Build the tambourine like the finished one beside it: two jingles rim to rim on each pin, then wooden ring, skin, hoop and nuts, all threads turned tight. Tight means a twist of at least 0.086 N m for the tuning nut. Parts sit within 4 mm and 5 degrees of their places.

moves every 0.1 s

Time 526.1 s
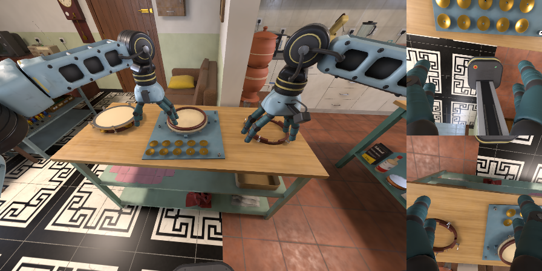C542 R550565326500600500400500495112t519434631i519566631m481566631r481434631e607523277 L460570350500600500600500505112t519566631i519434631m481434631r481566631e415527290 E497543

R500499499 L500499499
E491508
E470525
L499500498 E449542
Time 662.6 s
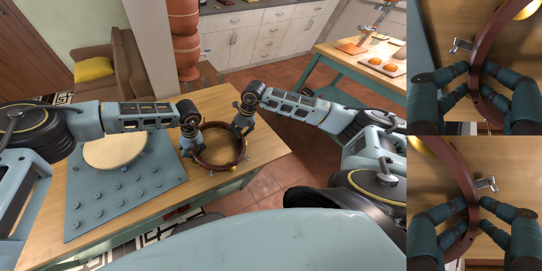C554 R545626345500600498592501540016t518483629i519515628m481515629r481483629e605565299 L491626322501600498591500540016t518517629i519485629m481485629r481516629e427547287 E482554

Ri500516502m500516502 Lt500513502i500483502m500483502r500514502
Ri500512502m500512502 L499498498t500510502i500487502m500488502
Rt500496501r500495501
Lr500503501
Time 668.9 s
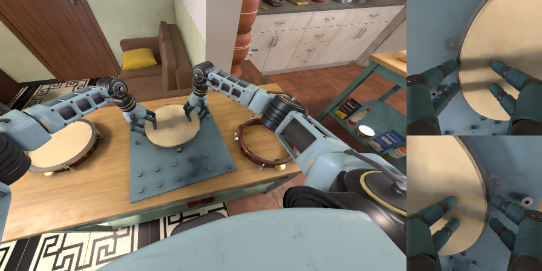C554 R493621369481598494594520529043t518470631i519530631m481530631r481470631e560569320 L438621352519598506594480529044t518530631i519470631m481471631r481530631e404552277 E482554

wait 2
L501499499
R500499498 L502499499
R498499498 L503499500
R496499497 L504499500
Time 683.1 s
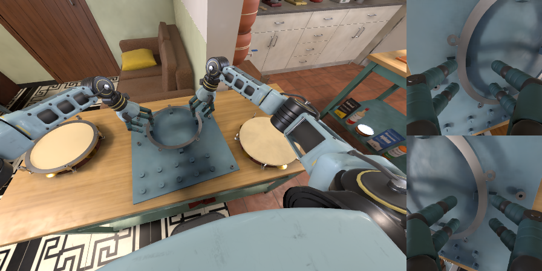C554 R497616369467594490590535528043t518470631i519530631m481529631r481470631e567571318 L438616350533594510590465528044t518530631i519471631m481470631r481530631e398553272 E482554

R497529498 L501528499
R498521498 L502522499
R499513498 L502513499
R499506498
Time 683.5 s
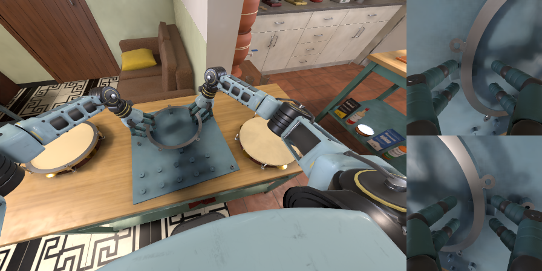C554 R496624369467594489589535528043t518470631i519530631m481529631r481470631e566574317 L439624350533594510590465528044t518530631i519471631m481470631r481530631e399557272 E482554

L501502499
hold
hold
hold
R498499498 L502499499
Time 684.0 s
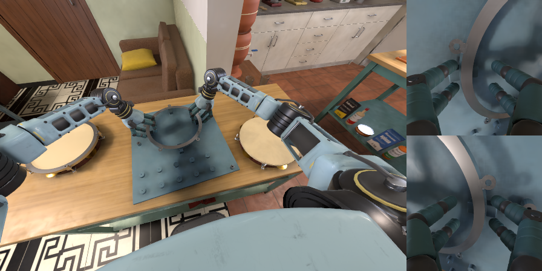C554 R496625369467594489589534528043t518470631i519530631m481529631r481470631e566574317 L439625350533594510590465528044t518530631i519471631m481470631r481530631e399557272 E482554

R496499497 L504499500
R494499497 L506499501
R494499497 L507499501
R495497497 L506497500
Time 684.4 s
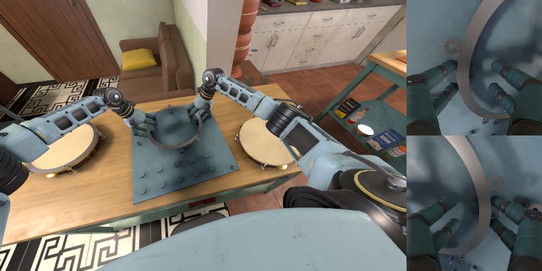C554 R495625368467594489589534528044t518470631i519531631m481530631r481470631e565574317 L440625351533594510590466528045t518530631i519469631m481469631r481530631e400557273 E482554

R497495498 L504495500
R499489498m500499500 L503489499
R500483498 L503483499m500503500
R503475497i500497500m500497500 L505475498500499500500i500504499
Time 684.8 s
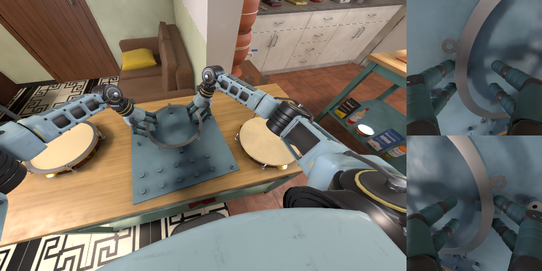C554 R494621368467594490590534528046t518470631i519533631m481533631r481470631e565574317 L441621351533594510590466528047t518530631i519467631m481467631r481530631e400556273 E482554

R506471496i500496500m500496500 L507471497m500505499
R511470496i500495500m500495500 L512469495i500505499
R517472495 L519472493m500506499
R528479492500499500500i500494499m500494499 L532479490500499500500i500505499
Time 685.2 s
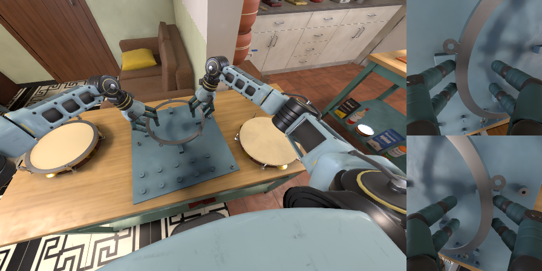C554 R498612367467594490590534529046t518470631i519532632m481532632r481470631e569571318 L445612350532594511590466529046t518530631i519468631m481468631r481530631e399552273 E482554

R540486489500498500500 L543487487i500505500
R550493486i500494499m500494499 L553492484500498500500i500506500m500506500
R555496485499497500500m500494499 L559496482500498499500
R557498484i500494499 L561498481500498499500m500507499e515493512
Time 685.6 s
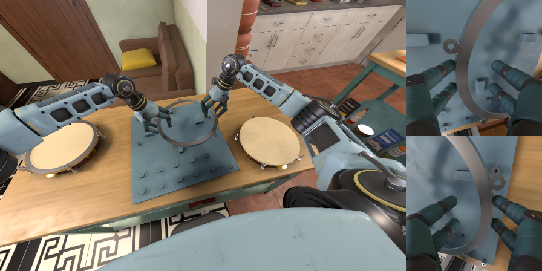C554 R511610364468594490589534530045t518470631i519531631m481531631r481470631e582570314 L458610346531594511589467531046t518530631i519468631m481468631r481530631e401550274 E482554

R557499484499497500500m500494499 L562499480500498499500i500506499e518493514
R557499484 L562499480500498499500i500507499e521495515
R557499484500497500500i500493499m500493499 L562499480500498499500m500507499
R557499485 L562499480500497499500
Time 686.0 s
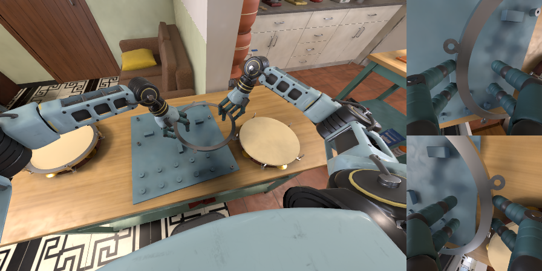C554 R532610358468594489588534533045t518470631i519531631m481531631r481470631e596568306 L480610339531594512588467533045t518530631i519469631m481469631r481530631e407548279 E482554

R556499484499497500500 L562498481i500507499m500507499
R556499484499497500500i500493499 L562498481501498499500
R555499484499497500500m500492499 L560499481501498499500m500508499
R551499485 L556499482501498499500i500508499
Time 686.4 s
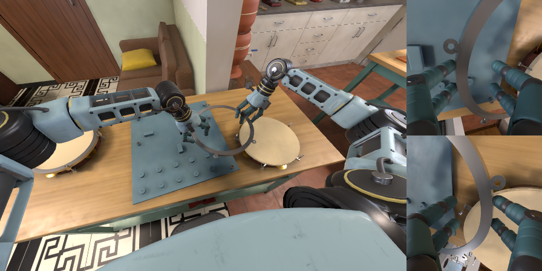C554 R551610354468594488587534535045t518470631i519531631m481531631r481470631e607563297 L498610333531594513588467535045t518530631i519469631m481469631r481530631e416547284 E482554

R544499487500498500500i500492499 L548499484500498499500
R529498491m500492499 L533499489
R514498494 L518499494
Rm500492499 L508499497m500508498
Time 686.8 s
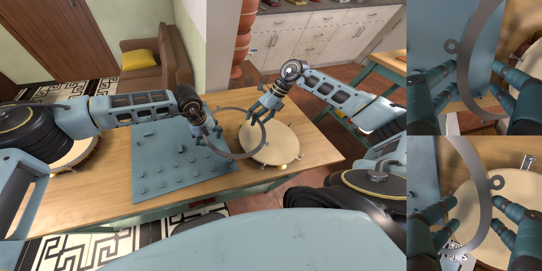C554 R560610352469594487587534536044t518470631i519530631m481531631r481470631e613558291 L508610330530594513587467537044t518530631i519470631m481469631r481530631e424546287 E482554

Rm500492499 Li500508498
Ri500492499
hold
L502499499501500499500m500508499 B500496496
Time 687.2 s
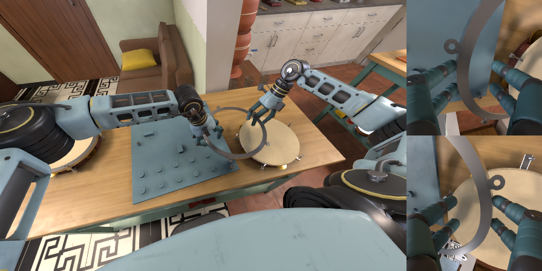C554 R561610352469594487587533536044t518470631i519531631m481531631r481470631e613558290 L509610330531594513587467537044t518530631i519470631m481470631r481530631e425546286 E482554

Rm500491499 B500486485
B499472471
B498461460
B498457456
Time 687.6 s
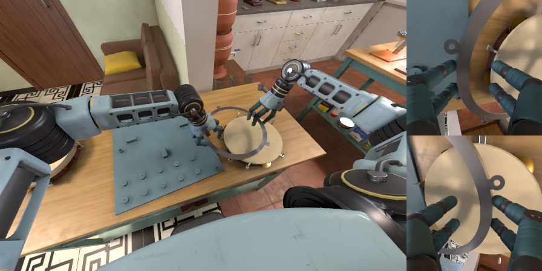C554 R561610352469594487587533536044t518470631i519530631m481530631r481470631e611558291 L509610330531594513587466537044t518530631i519470631m481470631r481530631e422546284 E482554

B498461459
Li500507499 B499471469
Rm500491498 B499485484
R490496496500499500500i500491498
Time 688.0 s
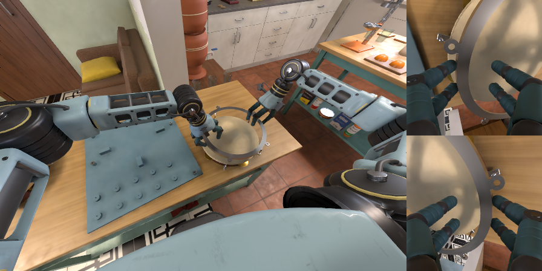C554 R559611351468594487587534536044t518470631i519530631m481531631r481470631e610558290 L507610329530594513587467537044t518530631i519470631m481470631r481530631e421546286 E482554

hold
hold
R500501498
hold
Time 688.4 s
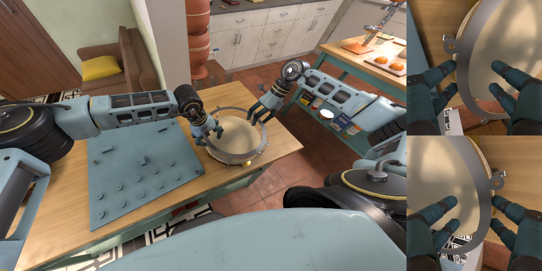C554 R561610352469594487587534537043t518470631i519530631m481530631r481470631e613558290 L509610330531594513587467537044t518530631i519470631m481470631r481530631e425546287 E482554

Ri500492499 Li500508499
R496499497 Lm500509499
hold
Ri500492499m500492499
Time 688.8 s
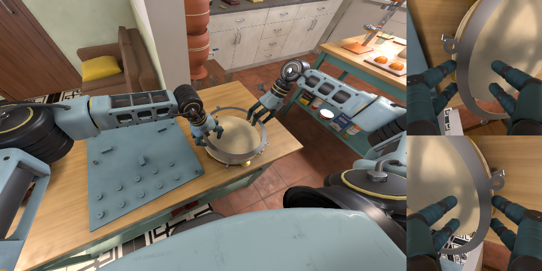C554 R561610352469594487587534537043t518470631i519530631m481530631r481470631e613558290 L509610330531594513587467536045t518530631i519469631m481469631r481530631e425546287 E482554

hold
Li500509500
hold
Ri500492499
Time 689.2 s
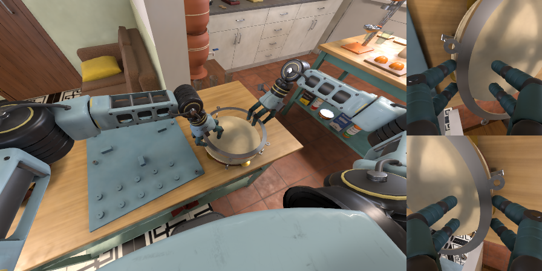C554 R561610352469594487587534537044t518470631i519530631m481530631r481470631e613558290 L509610330531594513587467537044t518530631i519470632m481470631r481530631e424546287 E482554

Li500509499
R496501497 L501501499
R496509496 L500509498500500499500i500509498m500509499
R495517496499500501500 L500517497
R495521496 L500521497
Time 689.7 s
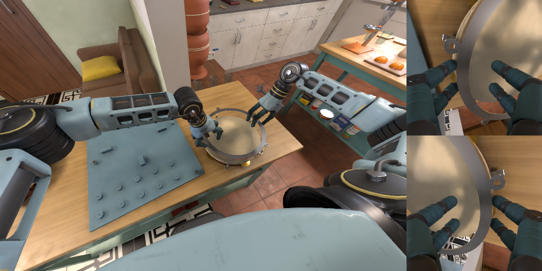C554 R561613351469594487587534537044t518470631i519530631m481530631r481470631e613559290 L508613329531594513587467537044t518530631i519470632m481470631r481530631e424548287 E482554

R495519496 L500519498
R496513497 L501513499i500508498
R497507497500500500500
R497502497
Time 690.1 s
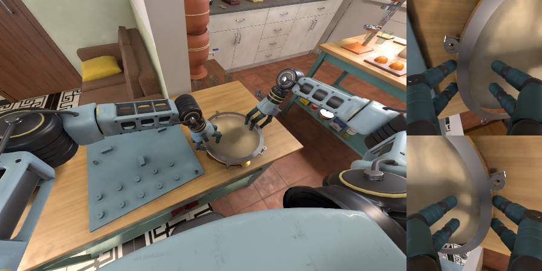C554 R560617351469594486587534536044t518470631i519530631m481530631r481470631e613560290 L508618329531594513587467537044t518530631i519470631m481470631r481530631e424550286 E482554

Lm500509498
hold
hold
R497501498 L502500499500500499500i500508498
R497503498 L502501500
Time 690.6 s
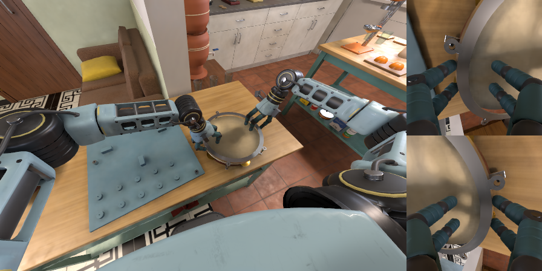C554 R560618351469594486587534536044t518470631i519530631m481530631r481470631e613560290 L508618329531594513587467537044t518530631i519470631m481470631r481530631e424550287 E482554

R497506498499500501500i500491498 L502504500
R497507499 L502506500
R497507499 L502506500
L501504500
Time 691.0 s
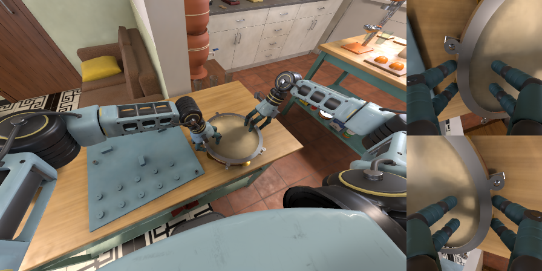C554 R560620351469594486587534536044t518470631i519530631m481530631r481470631e612561291 L508620329531594512587467537044t518530631i519470631m481470631r481530631e425551287 E482554

R496502497m500491498
R496501496 L501501498
R497500496
R498500496i500492499 L503500498
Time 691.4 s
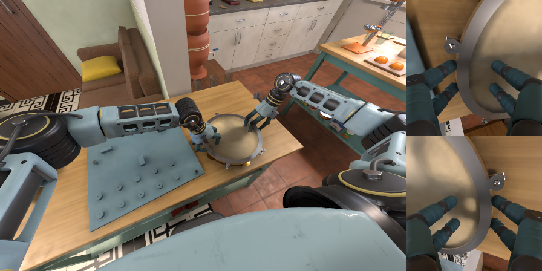C554 R560621351469594486587534536043t518470631i519530631m481530631r481470631e612561291 L508621329531594512587467537044t518530631i519470631m481470631r481530631e425552287 E482554

R499500497 L504500499
R499500498 L504500500i500507499
R498501499 L503501500
R496502498m500491499 L501502500
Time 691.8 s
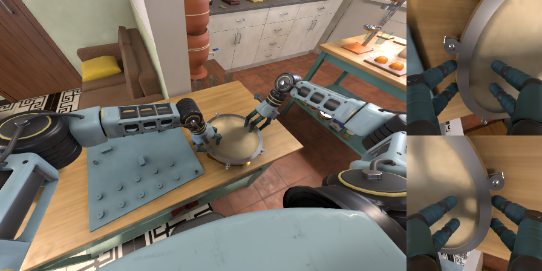C554 R561621351469594486587534536043t518470631i519530631m481530631r481470631e612561291 L508621329531594512587467537044t518530631i519470631m481470631r481530631e425552287 E482554

R497503498 L499503499
R499504499 L497504498
R501503500 L496503497i500507500
R503502501 L495502497
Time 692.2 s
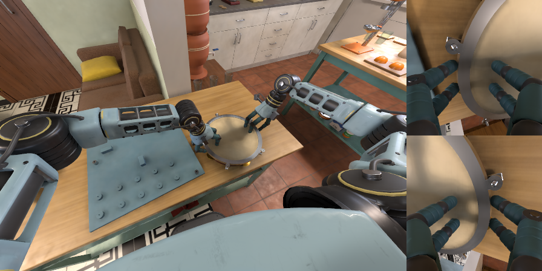C554 R561623351469594486587535536041t518470631i519528631m481528631r481470631e612562291 L507622329531594512587467537042t518530631i519472631m481472631r481530631e424552286 E482554

R503500500i500495499m500494499 L496500497m500506499
Ri500497500m500496499 Li500503500
Ri500499500m500498499 Lm500502500
Ri500500501m500500499 Li500500499m500501500
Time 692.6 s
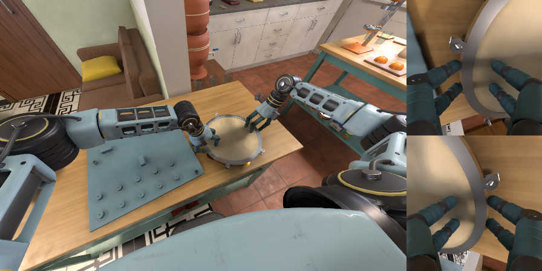C554 R562623352468594485587535536039t518470631i519525631m481525630r481470631e612562291 L507623328531594513587466537039t518530631i519475631m481475630r481530631e423553286 E482554

Ri500501500m500501500 Li500499500m500499500
Ri500502500m500502500 Li500498500m500498500
Ri500504500m500504501 Li500496500m500497500
Ri500504500m500504501 Lm500496500
R499499499m500504501 L498500499i500497500
R498499499i500502500
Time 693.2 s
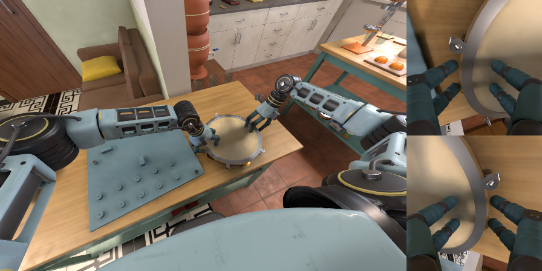C554 R562623352468594485587535536042t518470631i519529631m481529631r481470631e612562291 L507623328531594513587466537043t518530631i519471631m481472630r481530631e423553286 E482554

hold
hold
hold
R500489499 L498490498
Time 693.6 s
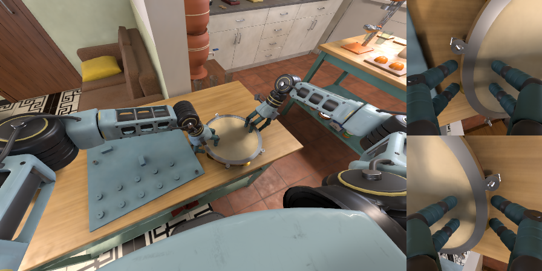C554 R561623352468594485587535536043t518470631i519529631m481530631r481470631e612562291 L506623328531594513587466537043t518530631i519471631m481471630r481530631e423553286 E482554

R501481499 L497481498500499500500
R500478499501499500500 L492475499499496501500
R497482500501496499500 L484477500498492502500
R489484505502488497500 L466481504497483505500
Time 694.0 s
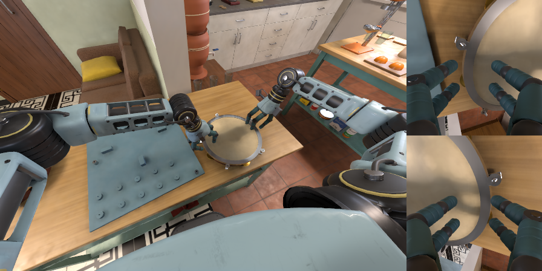C554 R561617352468594486586535537043t518470631i519530631m481530631r481470631e612560291 L504617329530594513585467540043t518530631i519471631m481471630r481530631e421549286 E482554

R479484512504477495500 L448486508496473507500
R464487521507464492500 L430491511494465509500
R452491528509453490500 L419496513492460509500
R443495532512446490500 L414498515490458509500
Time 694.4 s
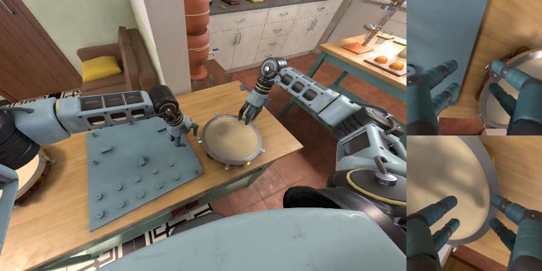C554 R551614359483597483566524571043t518470631i519530631m481530631r481470631e602566302 L481613333515598515565478573043t518530631i519471631m481471630r481530631e412544282 E482554

R439496534514443491500 L412499515489457508500
R440497534516444493500 L412499516488457507500e480494487
R443498532516448495500 L413499515488458506500e484495489
R454498525513458497500 L421500514489462504500
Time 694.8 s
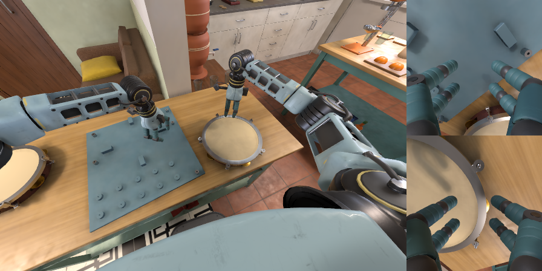C554 R533613371498600493514507599043t518470631i519530631m481530631r481470631e584567314 L454613339503600506526493596043t518530631i519471631m481471630r481530631e405542277 E482554

R466499518510469499500 L433499512491468503500
R481499510506481500500 L455500507494479502500
R491499504504491500500 L476500503
hold
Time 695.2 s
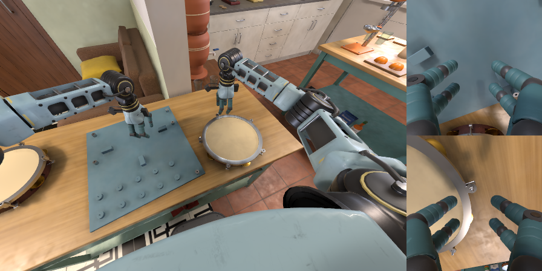C554 R526613375500600499492501600043t518470631i519530631m481530631r481470631e577566317 L439613341501600500503500600043t518530631i519471631m481471630r481530631e403542275 E482554

R500500499
L499499499500499501500
hold
hold
hold
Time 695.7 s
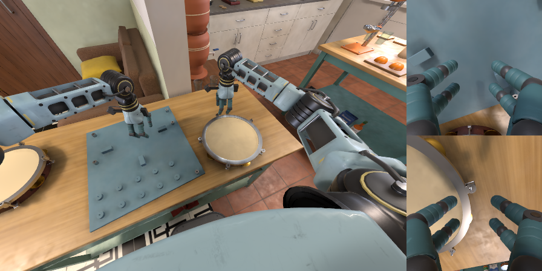C554 R526613375500600500492500600043t518470631i519530631m481530631r481470631e577566317 L439613341500600500502500600043t518530631i519471631m481471630r481530631e403542275 E482554

B500503505
B500510518
B500520536
B499528551
